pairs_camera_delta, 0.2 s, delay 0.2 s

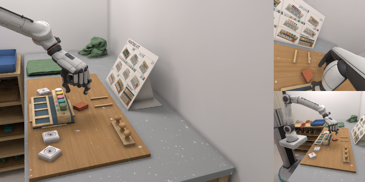R -276 -5 1234, -3 91 41, 98 10 -16, 41, tips 22 22 177, 22 107 178, 9 62 106, -14 57 94, -30 55 85. Base. Camera 1416, 4 -92 -40

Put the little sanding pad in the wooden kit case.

position x=+6 y=+10 z=+15 rotation rx=-0.7 ry=+9.9 rz=+4.7 grip=-7 thumb thumb_x=+0 thumb_y=+7 thumb_z=-1 index index_x=+0 index_y=-6 index_z=-1 middle middle_x=+0 middle_y=+0 middle_z=-2 ring ring_x=-1 ring_y=+0 ring_z=+0 little little_x=+0 little_y=+0 little_z=-1 | base forward=+0 left=+0 turn_left=+0.0
